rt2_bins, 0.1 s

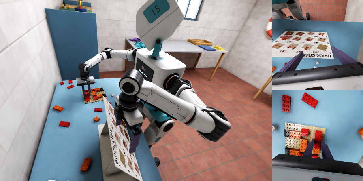R 463 -318 803, 0 0 -100, 100 -4 0, 31. L 420 339 1070, 0 0 -100, 0 100 0, 128. Base. Camera 582 624 1533, -44 -68 -58, -88 47 12

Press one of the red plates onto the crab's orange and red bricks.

0 128 128 128 128 128 128 255 128 128 128 128 128 128 0 128 128 128
